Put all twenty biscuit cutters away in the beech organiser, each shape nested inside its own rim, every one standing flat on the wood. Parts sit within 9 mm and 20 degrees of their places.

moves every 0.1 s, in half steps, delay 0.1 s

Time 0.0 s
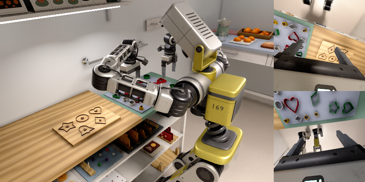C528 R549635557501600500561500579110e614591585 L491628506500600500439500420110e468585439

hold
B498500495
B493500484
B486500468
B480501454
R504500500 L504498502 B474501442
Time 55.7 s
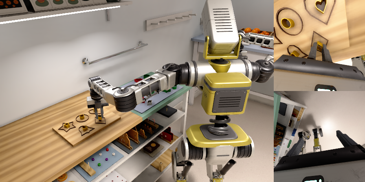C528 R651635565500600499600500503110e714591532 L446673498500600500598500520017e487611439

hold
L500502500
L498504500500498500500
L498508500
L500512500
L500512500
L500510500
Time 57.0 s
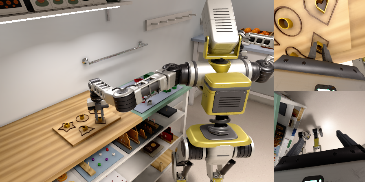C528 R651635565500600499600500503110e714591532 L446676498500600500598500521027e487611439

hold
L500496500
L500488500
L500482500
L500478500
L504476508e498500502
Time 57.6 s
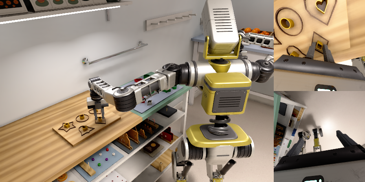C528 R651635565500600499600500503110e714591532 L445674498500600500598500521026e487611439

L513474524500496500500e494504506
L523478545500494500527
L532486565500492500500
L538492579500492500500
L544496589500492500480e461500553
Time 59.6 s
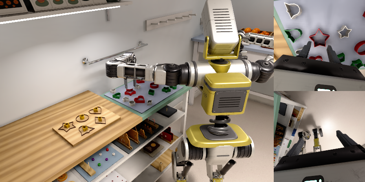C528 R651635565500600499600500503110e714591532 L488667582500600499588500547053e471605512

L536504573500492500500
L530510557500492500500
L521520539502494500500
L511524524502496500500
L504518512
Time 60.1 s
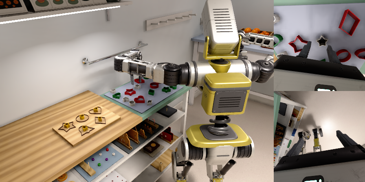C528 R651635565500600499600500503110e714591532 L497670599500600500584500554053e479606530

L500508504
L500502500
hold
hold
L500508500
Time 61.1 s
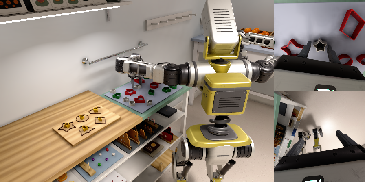C528 R651635565500600499600500503110e714591532 L498677600500600500584500554053e480608532

L500504500500498500500
hold
L500500500
L500500500500500500483
hold
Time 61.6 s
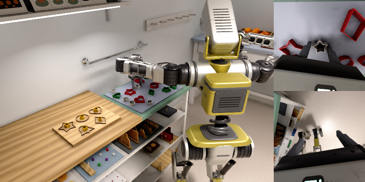C528 R651635565500600499600500503110e714591532 L498678600500600500584500555052e480609532

hold
hold
L500500500500500500494
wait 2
L500490500
L500478500
L500466500
L498462498
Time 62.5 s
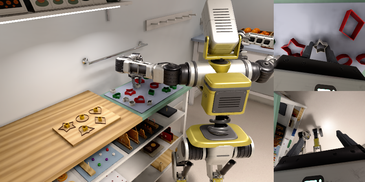C528 R651635565500600499600500503110e714591532 L498675600500600500584500555041e480608532

L488464486
L473472467500502500500
L457480447
L444488431
L436494422
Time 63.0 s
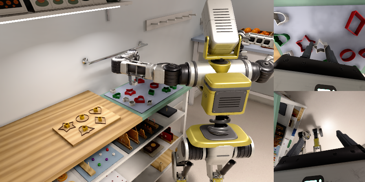C528 R651635565500600499600500503110e714591532 L490668592500600500584500554041e475605524

L430498416498502500500
L428500412
L430500412
L430500412500502500500
L430500414
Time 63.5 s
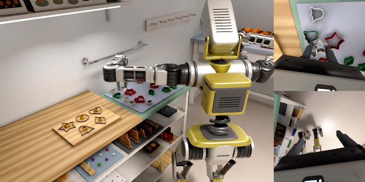C528 R651635565500600499600500503110e714591532 L472667569500600500585500553041e468606499

L428500414
Re500500500 L428500414498502500500e506510422
L428502412
L430502412
L430500412500502500500
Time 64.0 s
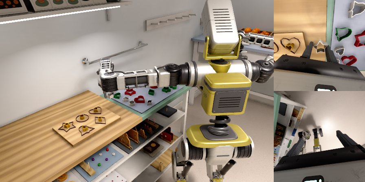C528 R651635565500600499600500503110e714591532 L452667545501600500586500552041e468608477

L428500414
L428500414e515510456
L430500414e515510460
L430500412498502502500e513508468
L428500412
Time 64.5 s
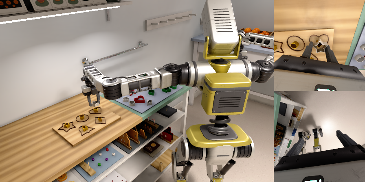C528 R651635565500600499600500503110e714591532 L432667521501600500586499551041e472610462

L428500414500502500500
L430500414
L430500414
L432500418500502502500
L440502430e490504518
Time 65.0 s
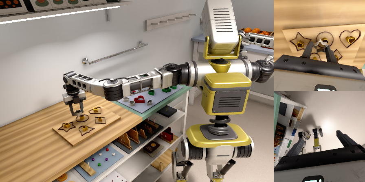C528 R651635565500600499600500503110e714591532 L413667497501600500587499550041e474610459

L450504439498502502500
L463504457
L475506471
L486510486
L494510494
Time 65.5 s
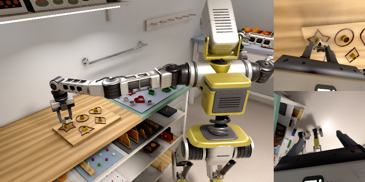C528 R651635565500600499600500503110e714591532 L403668485500600500587500549041e472610464

L498506500
hold
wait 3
L500504500
L500508500
L500516500
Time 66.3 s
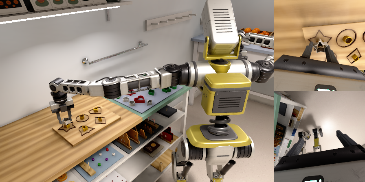C528 R651635565500600499600500503110e714591532 L402670484500600500587500549041e471610465

L502522500
L500524500
L500520498
L500514500
L500510500
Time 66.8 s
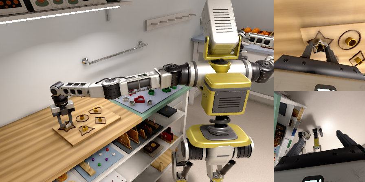C528 R651635565500600499600500503110e714591532 L402675484500600499587500549041e471612465

L500506500
hold
hold
L500500500500500500510
L500500500500500500509
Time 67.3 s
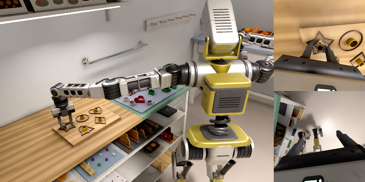C528 R651635565500600499600500503110e714591532 L402676484500600500587500549047e471612466

hold
hold
L500496500
L500488500
L500480500
L500476500
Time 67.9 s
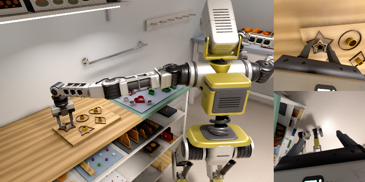C528 R651635565500600499600500503110e714591532 L402675484500600500587500549050e471612465

L508474506500502500500
L522474515500506500500
L543478527500510500497e515502460
L561486538500512500500
L573492550502514500500
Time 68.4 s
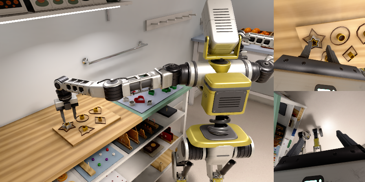C528 R651635565500600499600500503110e714591532 L409668489500600500590500544047e473610459

L584496556502514498500
L588498558500514498500e517506472
L588502558500512498500
L588502560500512498500
L590502560500514498500
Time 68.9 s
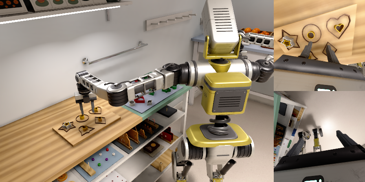C528 R651635565500600499600500503110e714591532 L431667503499600500595501532047e479611450

L590500560500514498500e500504500
L588500558502514498500
L588500560502514498500
L588502560500514498500
L588502560500514498500e483502528
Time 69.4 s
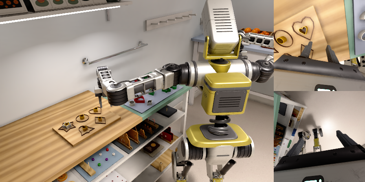C528 R651635565500600499600500503110e714591532 L455667519500600500598500520047e478610450

L588500558500514498500e479502539
L586500558500514500500e477502545
L586500556500514500500
L577500552500514498500
L569506544500514498500
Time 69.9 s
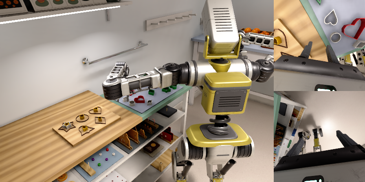C528 R651635565500600499600500503110e714590532 L479667535499600500600501506047e473610461

L553512535502512498500
L537522525502510498500
L522524515500506500500
L512516508
L504508502
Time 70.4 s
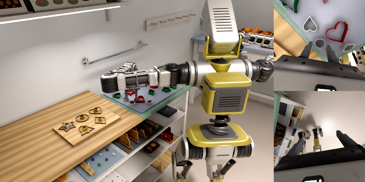C528 R651635565500600499600500503110e714591532 L490672542500600500600500498047e469608473

hold
hold
hold
L500506500
L500516500500502500500
L500524500
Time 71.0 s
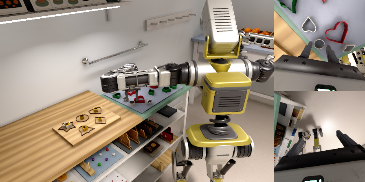C528 R651635565500600499600500503110e714591532 L490673542500600500600500498047e469608474

L500526498
L500518500
L500510500
hold
L500502500
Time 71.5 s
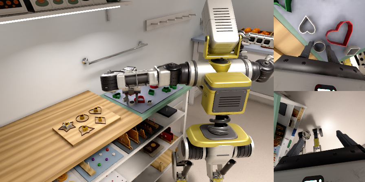C528 R651635565500600499600500503110e714591532 L490678542500600500600500497047e468607475

L500500500500500500486
hold
hold
hold
hold
L500500500500500500493
L500500500500500500504
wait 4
L500490500
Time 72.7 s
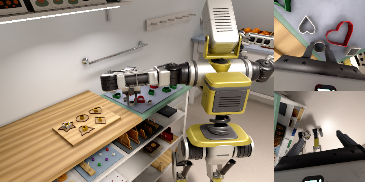C528 R651635565500600499600500503110e714591532 L490678542500600500600500497037e468607475

L500478500e502508492
L500468500
L498462498
L484464492
L468470483
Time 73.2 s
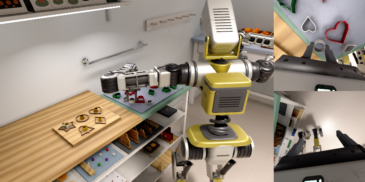C528 R651635565500600499600500503110e714591532 L490672542500600500600500497037e469609473

L445480469500502500500
L429488462
L419494456500502500500e521508445
L413498452e521512451
L411500450500502500500
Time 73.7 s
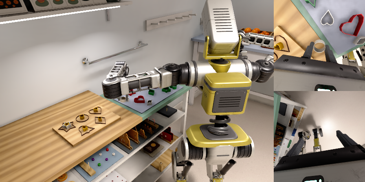C528 R651635565500600499600500503110e714591532 L474667534500600500600500495037e473610461

L411500450498504502500
L411500452
L409500452500502500500e508500486
L409500452500502500500e506504490
L411500452500502502500e500504500
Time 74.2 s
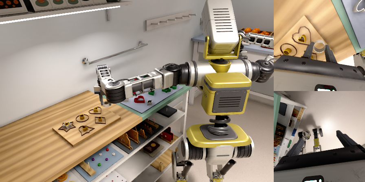C528 R651635565500600499600500503110e714591532 L450667520501600500600499493037e476610453

L413500452500502502500e496500506
L415500454500502502500e494500510
L425502460500504502500e490498516
L437504466e490496516
L453506475e492500514
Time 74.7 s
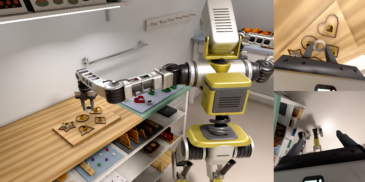C528 R651635565500600499600500503110e714591532 L427667508501600500600499491037e476610455

L468506485
L484508492
L494510496
hold
L500502500500502500500
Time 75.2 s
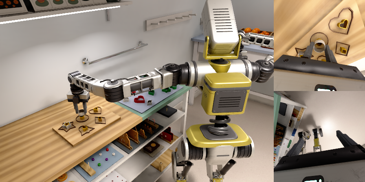C528 R651635565500600499600500503110e714591532 L419669504500600500600500490037e474610457

hold
hold
hold
L500504500
L498508500
L498516502
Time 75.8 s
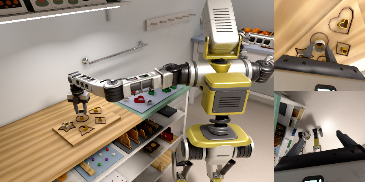C528 R651635565500600499600500503110e714591532 L419669504500600500599500489037e474610457

L500524502
L502526500
L500522500
L500516500
L500510500
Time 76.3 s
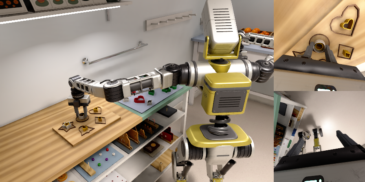C528 R651635565500600499600500503110e714591532 L419675504500600500599500489037e474611458

L500504500
hold
hold
L500500500500500500510
L500500500500500500509
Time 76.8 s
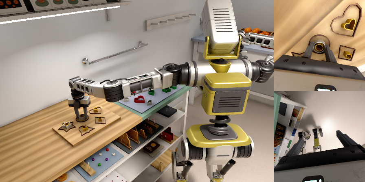C528 R651635565500600499600500503110e714591532 L419676504500600500599500489040e474611458

hold
hold
L500496500
L500488500
L500480500
L500476500e504504496
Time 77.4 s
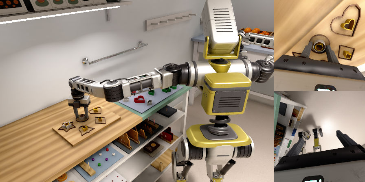C528 R651635565500600499600500503110e714591532 L419675504500600500599500489046e474611458

L506474506500496500500
L520474517500488500500
L537480531500480500503
L553486545500472500500
L563492554500468500500
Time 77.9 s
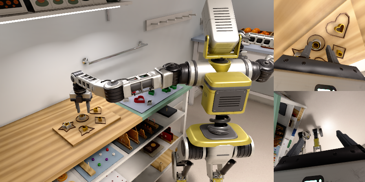C528 R651635565500600499600500503110e714590532 L423669508500600500600500498049e475610457

L572494562500468498500
L576498566500470498500e494506512
L576500564500470498500
L576500564500468500500
L576500566500468500500
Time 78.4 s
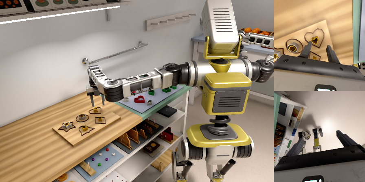C528 R651635565500600499600500503110e714591532 L442668524500600500596500526049e474610459

L576500566500468498500
L574500564502468498500
L574500564502470500500e485502548
L574500564500470500500
L568500558500468498500
